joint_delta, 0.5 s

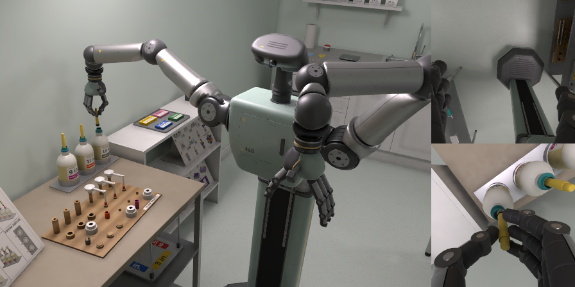R joints 11 122 -69 52 -58 59 67, 104 -867 269, 4 -1 -100, 95 -32 5, 9, tips 0 -13 145, 23 9 145, 0 13 147, -23 8 145. L joints 163 34 -133 113 -78 54 -119, 425 233 420, 0 0 -100, 0 -100 0, 126, tips 0 76 145, 23 -74 147, 0 -74 147, -23 -74 147. Torso joints 715. Base. Camera 1174 481 940, -75 -49 -44, -56 82 5

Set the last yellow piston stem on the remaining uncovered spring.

R481486488465513524493491t500502499i500501501m500494498r500501500 B500500500
